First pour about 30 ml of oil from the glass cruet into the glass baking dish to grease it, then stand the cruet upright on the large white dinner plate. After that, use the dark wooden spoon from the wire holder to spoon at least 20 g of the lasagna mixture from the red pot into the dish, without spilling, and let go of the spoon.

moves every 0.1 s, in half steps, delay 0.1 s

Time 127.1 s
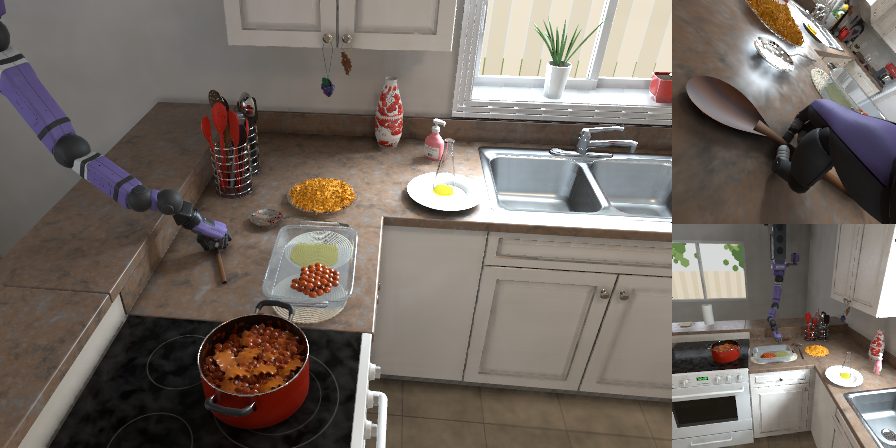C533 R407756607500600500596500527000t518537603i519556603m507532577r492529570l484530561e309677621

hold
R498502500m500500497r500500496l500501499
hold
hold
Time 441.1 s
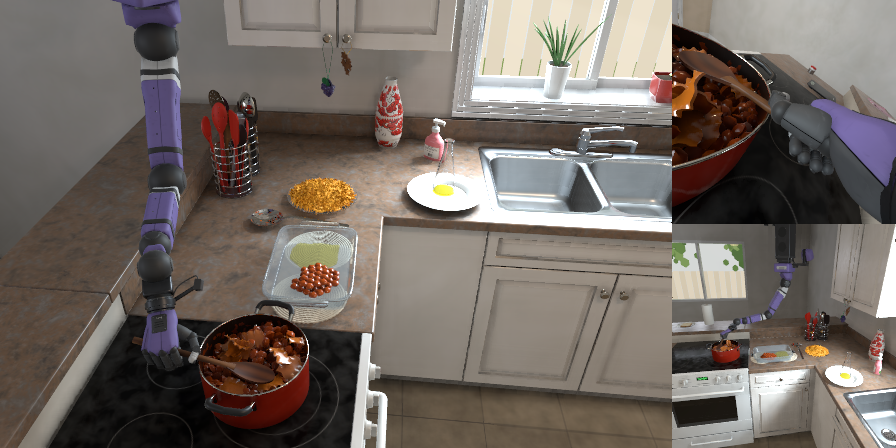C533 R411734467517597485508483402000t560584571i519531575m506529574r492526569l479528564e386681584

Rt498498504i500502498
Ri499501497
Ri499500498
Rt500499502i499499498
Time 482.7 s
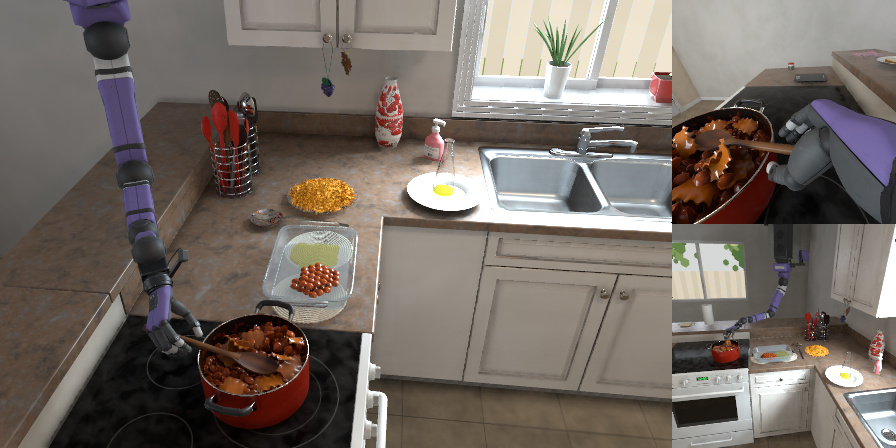C533 R417722477565572475473491404042t515519622i521576623m504576623r487576619l472578607e360684595

hold
hold
hold
hold
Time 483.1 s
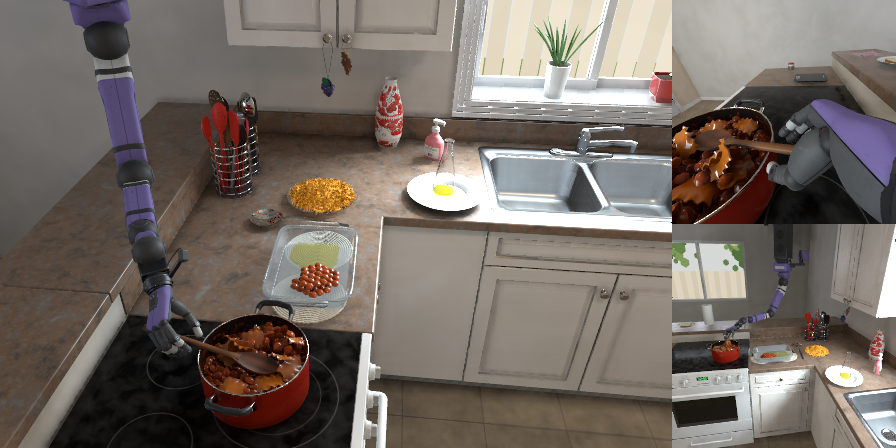C533 R417722477565572475473491404042t515519622i521576623m504576623r487576619l472578607e360684595

hold
hold
Rt500505500i500497500m500495500r500496500l500490501
Ri500496500r500495500l500489501
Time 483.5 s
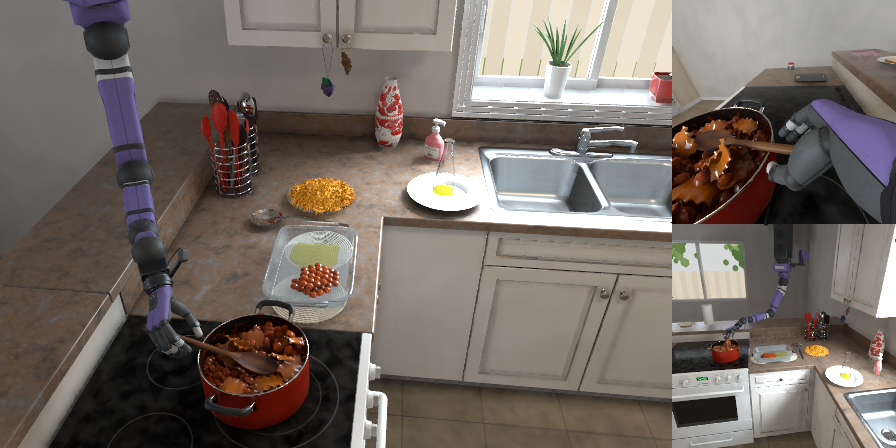C533 R417722477565572475473491404042t515519622i521576623m504576623r487576619l472578607e360684595

Rt500505500m500494500r500495500
Rt500504500i500496500m500494500r500495500l500495500
Rt500504500m500494500r500495500l500494500
Ri500496500m500494500r500495500
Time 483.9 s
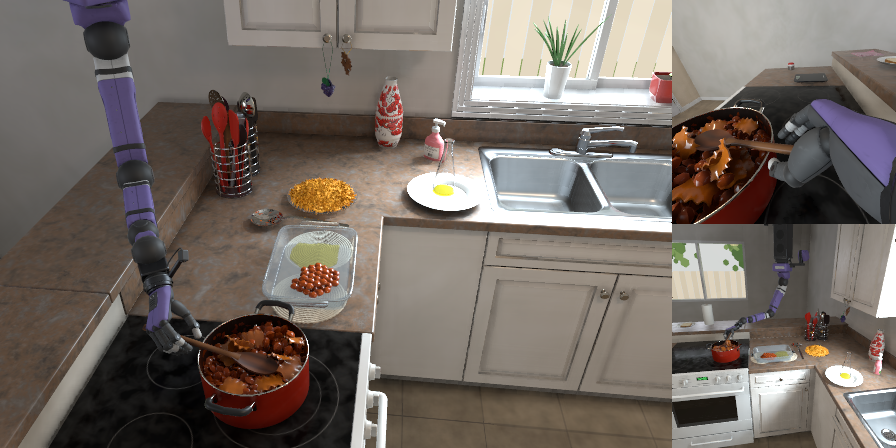C533 R417722477565572475473491404031t515525622i521572623m504569623r487570619l472567608e360684595

Rt500504500i500497500m500494500r500495500l500494500
Rt499504500i500497500m500494500r500495500l500494500
Rt499504500i500496500m500494500r500495500l500494499
Rt500504500m500494500r500495500l501495499
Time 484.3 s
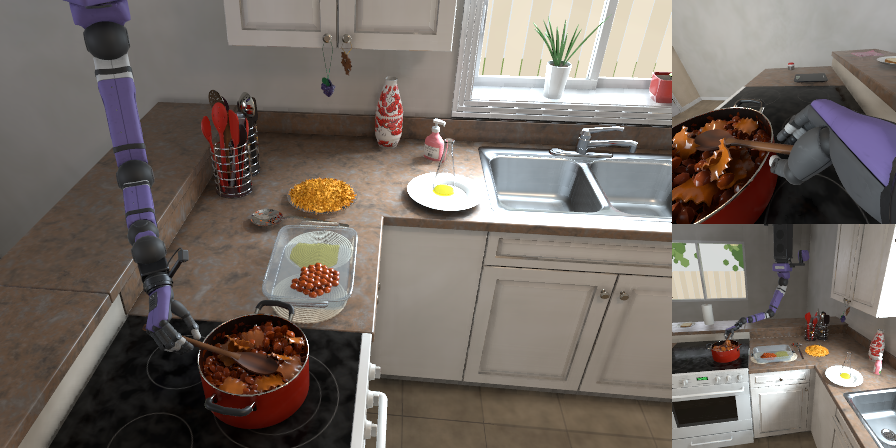C533 R417722477565572475473491404021t515529622i521567623m504561623r487564619l472559608e360684595

Rt500505500i500496500m500494500r500495500
Rt500505500i500496500m500494500r500495500l500499500
Rt500505500i500496499r500495500
Rt500499500i500496499m500499499r500495500
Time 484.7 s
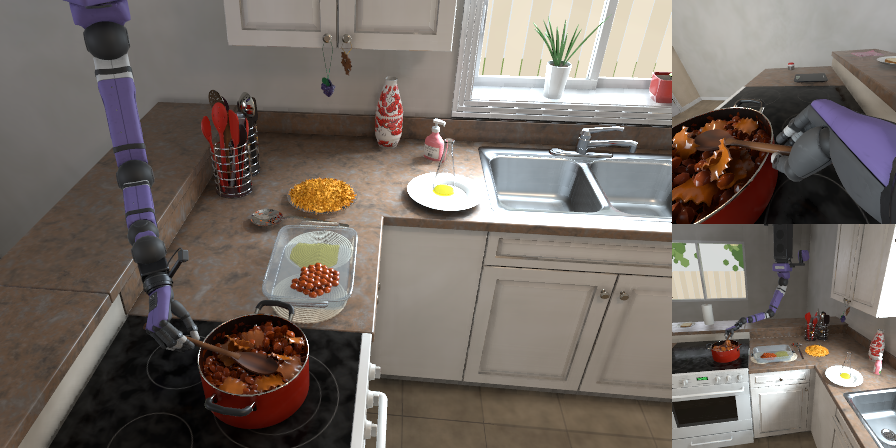C533 R417722477565572475473491404010t515534622i521563623m504555624r487557619l473554607e360684595

Rr500496500l500499500
Ri501500500
hold
Rt500501500
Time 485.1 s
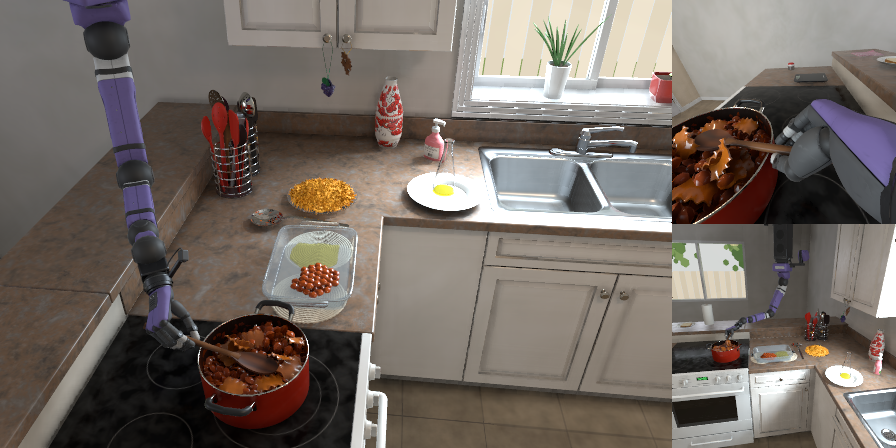C533 R417722477565572475473491404009t515533622i521559622m504554623r487552619l472554607e360684595

hold
Rt501507498i499502500m500499499r500502500l500503500
Rt502516494i499497499m500496498
Rt502519493i499495499m500495498
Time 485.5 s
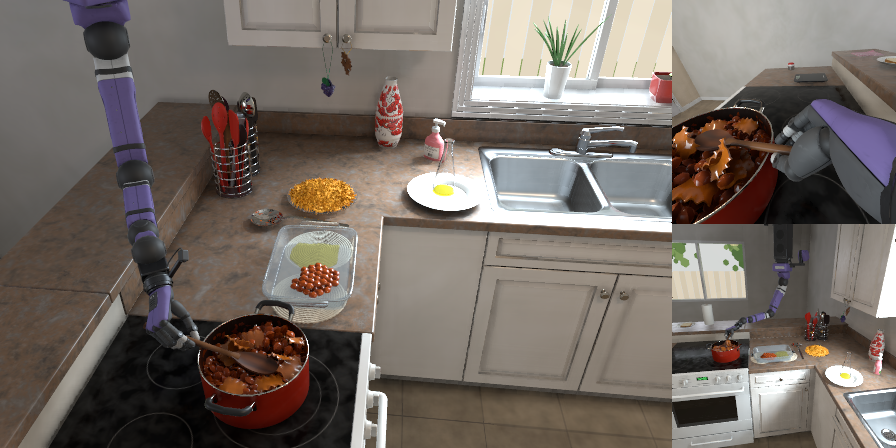C533 R417722477565572475473491404009t515533622i522560622m504554623r487552619l472553607e360684595

Rt501517493i500492498m501493497
Rt501518492i499488497m501492496
Rt502521490i499486495m501491495
Ri499487496
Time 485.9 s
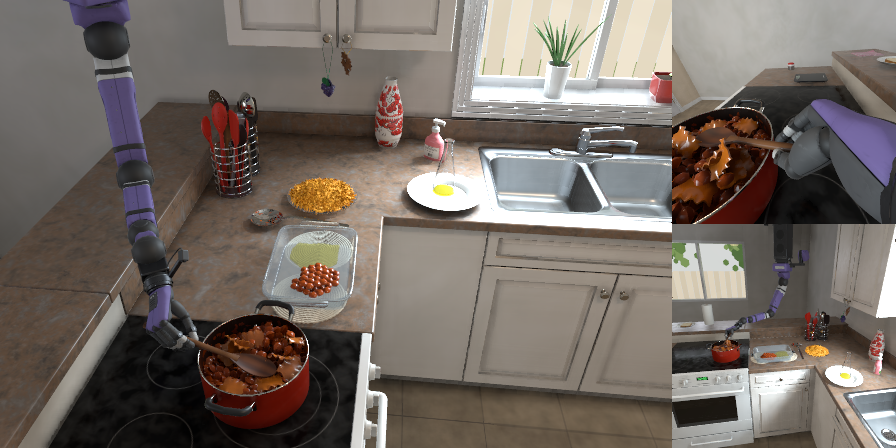C533 R417722477565572475473491404004t516539621i521561622m504554623r487554619l472556607e360684595

Rt502522490i500486496m501491496r500499500l500499500
hold
hold
hold
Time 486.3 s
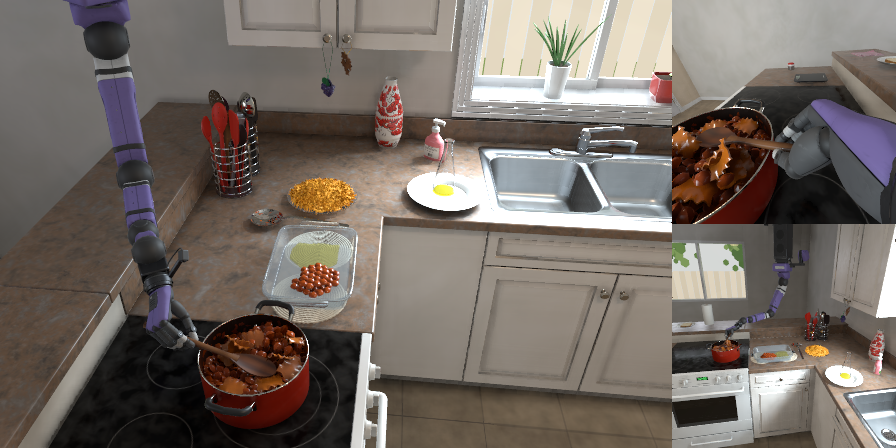C533 R417722477565572475473491404003t516539621i521561622m505553623r487553619l472556607e360684595

hold
hold
hold
hold
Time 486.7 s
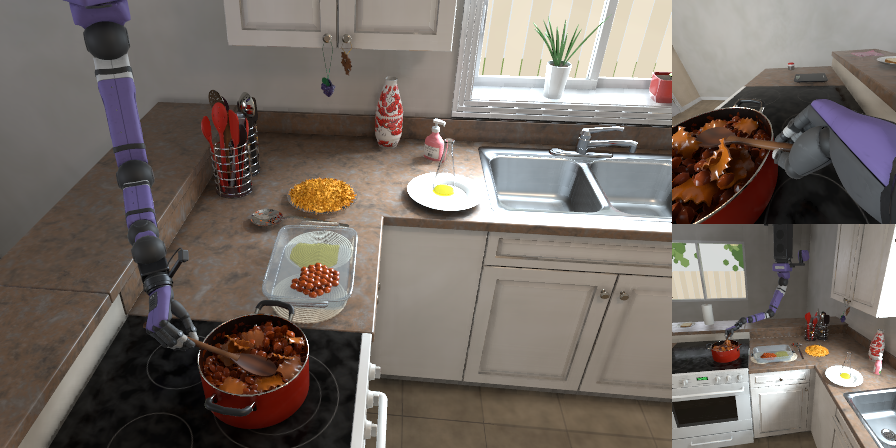C533 R417722477564572475473491404004t516539621i522560622m505553623r487553619l472555607e360684595

hold
hold
hold
hold
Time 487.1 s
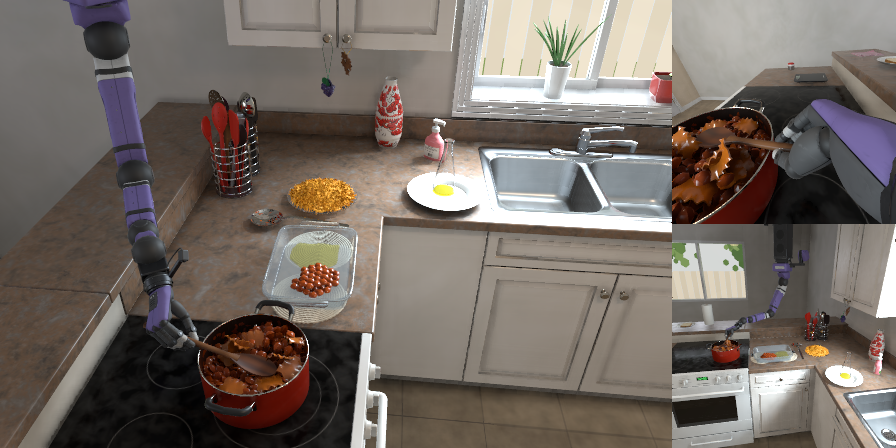C533 R417722477565572475473491404004t516539621i522560622m505553623r487553619l472555607e360684595

hold
hold
hold
hold
